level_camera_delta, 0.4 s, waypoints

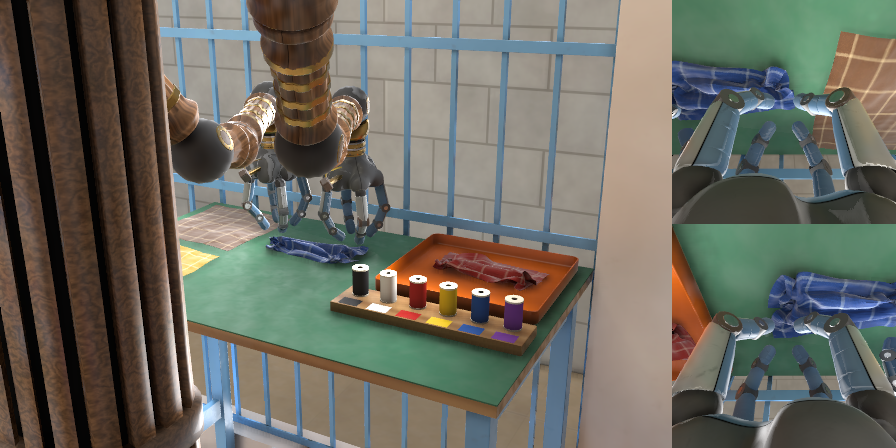R 30 581 1608, 3 100 4, -24 -4 97, 45, tips 0 -32 179, 32 0 179, 0 32 179, -32 0 179. L -144 581 1692, 3 100 5, -97 4 -24, 46, tips 0 33 180, 32 0 179, 0 -32 179, -32 0 179. Base. Camera 618, -1 33 94, 100 2 0

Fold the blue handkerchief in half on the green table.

R500501502500500500501t500499500i500500500m500500500r499500500 L500500500500500500499t500500500i500500500m501500500r500500500 B500500500
